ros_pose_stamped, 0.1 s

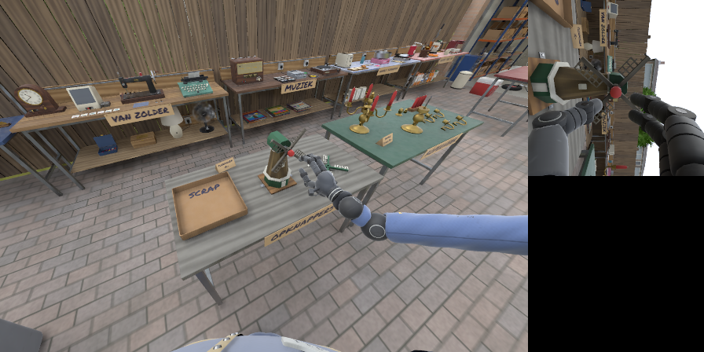R 752 -149 276, 86 51 0, 2 -3 100, 44, tips 0 -34 176, 15 33 178, -15 33 178. Base. Camera 138 -3 771, 74 4 -68, 5 -100 -1
pose: {position: {x: 0.7519, y: -0.1492, z: 0.2758}, orientation: {x: 0.364, y: 0.608, z: 0.619, w: 0.338}}
gripper: {position: 0.0443}
thumb: {thumb_x: 0.0000, thumb_y: -0.0342, thumb_z: 0.1763}
index: {index_x: 0.0152, index_y: 0.0326, index_z: 0.1778}
middle: {middle_x: -0.0152, middle_y: 0.0326, middle_z: 0.1778}
base: {forward: 0.0000, left: 0.0000, turn_left: 0.000}

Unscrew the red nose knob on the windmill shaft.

pose: {position: {x: 0.7658, y: -0.1429, z: 0.2756}, orientation: {x: 0.391, y: 0.593, z: 0.632, w: 0.309}}
gripper: {position: 0.0330}
thumb: {thumb_x: 0.0000, thumb_y: -0.0257, thumb_z: 0.1746}
index: {index_x: 0.0152, index_y: 0.0257, index_z: 0.1767}
middle: {middle_x: -0.0152, middle_y: 0.0257, middle_z: 0.1767}
